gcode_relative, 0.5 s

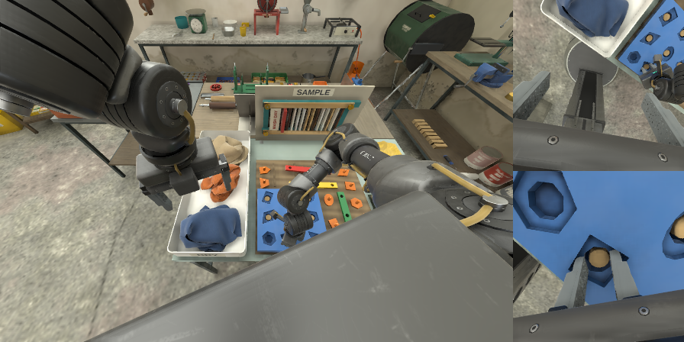R 245 -223 43, 0 -1 -100, 68 -73 1, 28. L 317 20 480, 0 0 -100, 0 -100 0, 110. Camera 118 -27 790, 54 -22 -81, -38 -93 0

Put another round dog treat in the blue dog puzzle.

T1 G91 G1 X-8.3 Y-15.5 Z25.4 A0.1 B0.0 C0.7 S27.7
